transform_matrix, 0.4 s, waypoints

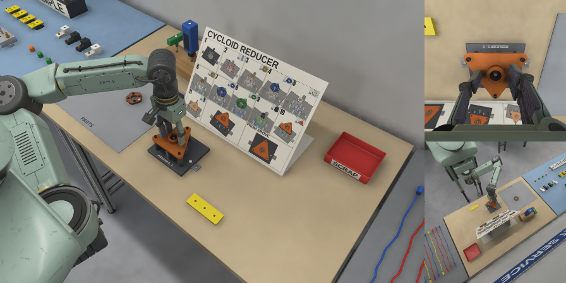R 607 81 87, 0 0 -100, 1 100 0, 52. Base. Camera 198 -431 831, 48 42 -77, 64 -76 -2
matrix: -1.000 0.008 0.001 0.607 0.008 1.000 -0.003 0.081 -0.001 -0.003 -1.000 0.087; gripper: 0.052
base: 0.000 0.000 0.000

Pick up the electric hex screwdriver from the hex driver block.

matrix: -0.973 0.053 0.225 0.619 0.052 0.999 -0.012 0.081 -0.225 0.000 -0.974 0.178; gripper: 0.070
